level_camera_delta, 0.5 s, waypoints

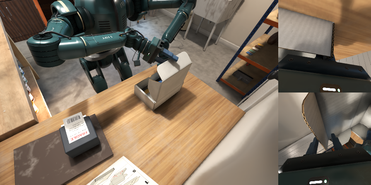R 164 369 472, 90 32 -28, -24 93 29, 44. L 223 582 575, 36 83 -42, 76 0 65, 9. Base. Camera 610, 4 78 62, 100 -5 0

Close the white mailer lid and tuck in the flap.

R471463499532500529509 L500504501500500500491 B500500500
